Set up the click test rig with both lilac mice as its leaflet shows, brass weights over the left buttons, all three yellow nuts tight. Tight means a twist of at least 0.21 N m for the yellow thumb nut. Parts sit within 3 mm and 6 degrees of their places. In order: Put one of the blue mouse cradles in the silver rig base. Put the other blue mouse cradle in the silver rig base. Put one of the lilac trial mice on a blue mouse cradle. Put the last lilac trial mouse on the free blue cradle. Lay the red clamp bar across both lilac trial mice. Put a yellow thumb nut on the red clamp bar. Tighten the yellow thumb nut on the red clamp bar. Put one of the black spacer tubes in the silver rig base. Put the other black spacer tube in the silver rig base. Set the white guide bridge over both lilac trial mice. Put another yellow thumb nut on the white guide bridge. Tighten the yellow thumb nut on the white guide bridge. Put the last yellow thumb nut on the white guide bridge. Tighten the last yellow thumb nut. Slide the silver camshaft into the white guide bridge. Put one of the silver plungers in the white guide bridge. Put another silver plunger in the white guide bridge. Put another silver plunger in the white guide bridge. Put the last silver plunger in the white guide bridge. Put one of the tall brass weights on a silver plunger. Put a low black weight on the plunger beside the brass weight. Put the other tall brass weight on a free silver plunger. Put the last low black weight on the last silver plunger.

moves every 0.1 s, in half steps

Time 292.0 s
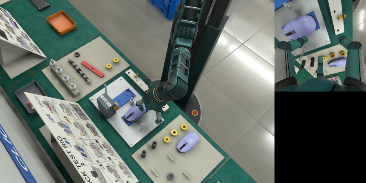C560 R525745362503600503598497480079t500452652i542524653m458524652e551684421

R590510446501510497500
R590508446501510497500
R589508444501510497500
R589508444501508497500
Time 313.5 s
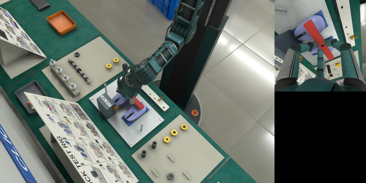C560 R497745379506600503595495469023t500482650i522512652m485508651e549684425

R498510501
R498512501
R498512501
R500508500
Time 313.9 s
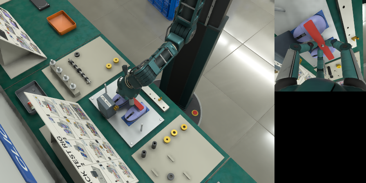C560 R497747379506600503595495469023t500482650i522513652m486508651e549684425

R504502498
R506502499t500504499
R503502503
R500502504
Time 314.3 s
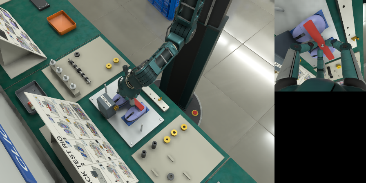C560 R498748379506600503595495469023t500482651i522513653m486508651e550684425

R498502501
R499502494
R500504496
R501508502
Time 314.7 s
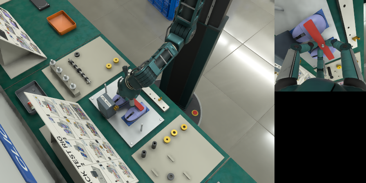C560 R497748379506600503595495469023t500482651i522513653m486508651e549684424

R501510502
R500508500
hold
hold
Rm508495496
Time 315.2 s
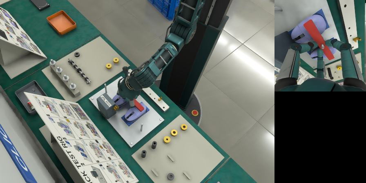C560 R497750379506600503595495469023t500483651i522513653m486508651e549684425

Rt500499500i492495497m503498498
Rt500490501i500500499m493504500
Rt500485502i506503500m486508501
Rt500486502i507504500m486508502
